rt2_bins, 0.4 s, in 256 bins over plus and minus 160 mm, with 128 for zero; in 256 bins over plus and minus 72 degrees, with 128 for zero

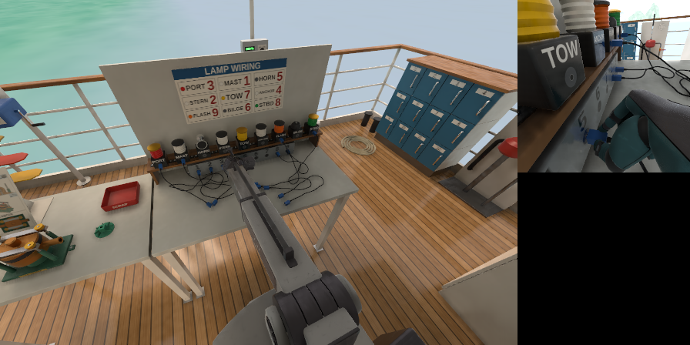R 851 -185 47, 66 -11 -74, -16 -99 1, 0, tips 13 37 120, 16 61 122, 7 33 70, -8 29 64, -17 31 56. Base. Camera 25 135 836, 64 -31 -71, -44 -90 0

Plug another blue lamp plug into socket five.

0 130 127 128 128 128 128 255 128 127 129 128 128 128 128 128 128 128 128 128 128 128 128 128 128 128
